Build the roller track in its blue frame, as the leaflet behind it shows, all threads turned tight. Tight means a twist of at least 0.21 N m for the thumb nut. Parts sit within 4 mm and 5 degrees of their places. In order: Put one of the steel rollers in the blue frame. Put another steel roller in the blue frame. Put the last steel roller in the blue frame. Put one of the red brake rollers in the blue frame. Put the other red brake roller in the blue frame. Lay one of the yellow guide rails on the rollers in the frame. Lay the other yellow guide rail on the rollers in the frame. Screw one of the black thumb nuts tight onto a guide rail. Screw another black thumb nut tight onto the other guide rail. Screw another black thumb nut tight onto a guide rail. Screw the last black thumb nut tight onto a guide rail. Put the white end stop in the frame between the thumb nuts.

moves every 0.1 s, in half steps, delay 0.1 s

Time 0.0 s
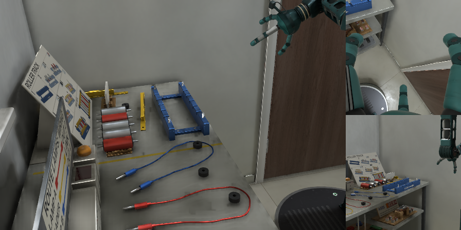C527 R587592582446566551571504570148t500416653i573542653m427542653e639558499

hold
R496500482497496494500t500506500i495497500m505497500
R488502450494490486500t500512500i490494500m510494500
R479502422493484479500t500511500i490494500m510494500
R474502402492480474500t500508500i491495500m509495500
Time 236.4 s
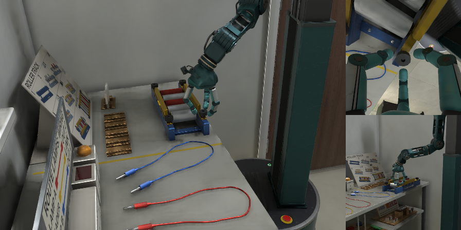C527 R519631510500600501595500531041t500472652i525514653m475514652e570553568

Rt500505500i495497500m504498500
R500502500500500500500t500504500i495497500m504498500
R500502500t500500501i495497500m503498500
Rt500505498i495497497m506496497
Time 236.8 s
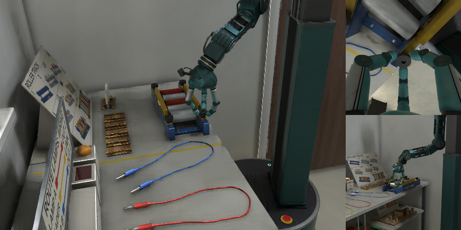C527 R519631510499600500594501535029t500478652i520511653m480512653e570553569

Rt500508496i491495495m510494495
R500500500499526499500i493496496
R500500500499568499500i492495496
R501500499500598500500t500509496i490494495m512493494
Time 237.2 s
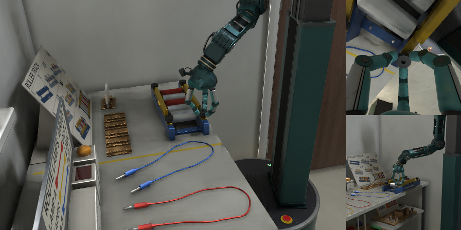C527 R519632510500600499598500521025t500479652i518511652m481511652e570553568

R501500499503610500500t500510496i488493494m513492493
R501500499501612499500t500512495i486492493m516491492
R501498499500612500500t500514494i484491492m517490491
R501498499501614499500t500514493i484490491m518490490
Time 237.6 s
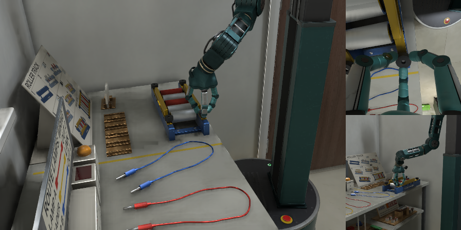C527 R519632510500600499583500444024t500480652i518510651m482510651e564552557

R500500497501614499500
R500498497500612497500i485491492m517490491
R500498497500612497500
R500498497500612497500
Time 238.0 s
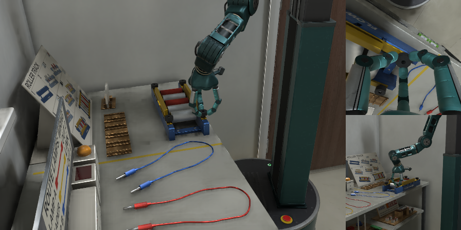C527 R519632510500600500503500400024t500480651i518510651m482510651e553547543

R500498497499612499500
R499498499499612499500
R499498499499612499500
R497500497499614499500
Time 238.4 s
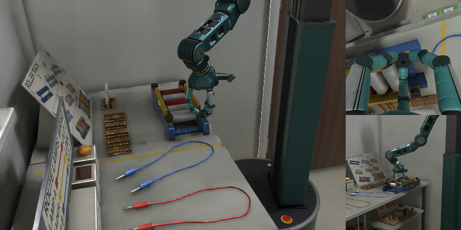C527 R519632510500600500428500431024t500480651i518510651m482510651e547545542

R497500497500614500500
R499498499500612500500
R497498500497612500500
R497500500497612500500
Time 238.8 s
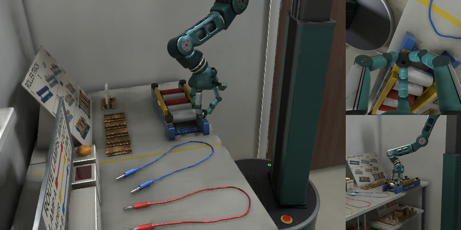C527 R519632510500600500400500508024t500480651i518510651m482510651e548548550

R497500500500612500500
R497500500500612500500
R497500500499612501500
R499500501499612501500
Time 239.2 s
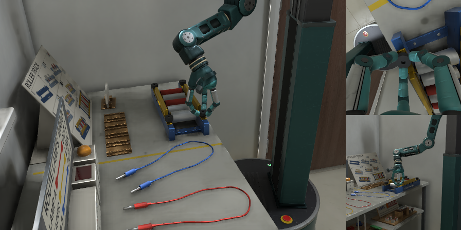C527 R519632510501600500439500579024t500480651i517510651m482510651e558552560

R499500501499612501500i485490491m517489490
R499500501499606501500
R499500501500598503500
R499500501501586501500t500511495i489493494m513491493
